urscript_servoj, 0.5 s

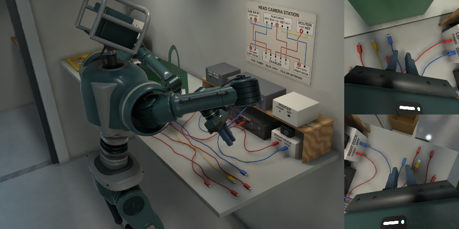R joints 105 39 -121 133 -113 97 -29, 370 -233 142, 31 -47 -83, -84 -55 0, 21. L joints 92 42 -116 123 -122 98 -33, 404 255 93, 27 50 -82, 88 -47 0, 21. Torso joints 482. Base. Camera -390 -1240 933, 40 79 -46, 86 -49 -9
servoj([1.8387, 0.6781, -2.1057, 2.3226, -1.9637, 1.6864, -0.5002]) # right
rq_move(207) # right
servoj([1.6031, 0.7376, -2.0188, 2.1428, -2.1359, 1.7041, -0.5811]) # left
rq_move(207) # left
set_torso([0.482])
set_base([0.000, 0.000, 0.0000])

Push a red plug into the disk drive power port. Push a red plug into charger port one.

servoj([1.7294, 0.9161, -2.2493, 2.1895, -2.0323, 1.6390, -0.3241]) # right
servoj([1.4677, 0.6778, -1.9713, 2.0819, -2.0065, 1.8050, -0.2048]) # left
set_torso([0.483])
set_base([0.000, 0.000, -0.0001])
